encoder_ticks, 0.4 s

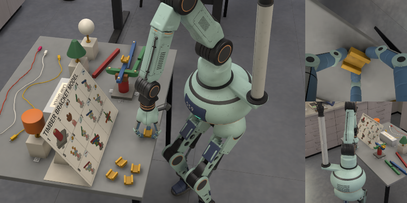R joints -6 20 131 -3 19 -40, 336 41 17, 1 0 -100, 66 75 1, 35, tips 0 -24 146, 23 12 146, -23 13 146. Torso joints 249. Base. Camera 955 967 1225, -42 -60 -68, -82 58 -1
1975,2277,3541,2014,2264,1598,35,0,-24,146,23,12,146,-23,13,146,249,0,0,2048

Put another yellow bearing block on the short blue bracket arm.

1975,2272,3541,2014,2269,1597,20,0,-19,145,15,9,143,-15,9,143,249,0,0,2048
